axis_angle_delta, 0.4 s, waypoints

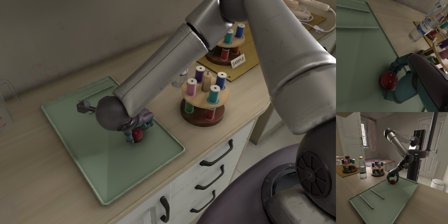R 511 30 26, 0 0 -100, 57 -82 0, 46, tips 15 16 124, 24 76 126, 7 77 125, -10 41 66, -21 39 59. Base. Camera 80 247 613, 54 -43 -72, -61 -79 2

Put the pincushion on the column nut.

position: 0.0 0.0 -0.2; rotation: 0.95 0.04 0.32 0.1; gripper: 2.6; thumb: 0.1 1.2 -0.2; index: -0.1 -0.7 -0.1; middle: 0.0 -0.6 -0.2; ring: 0.0 0.0 -0.4; little: 0.1 0.0 -0.3
base: 0.0 0.0 0.0
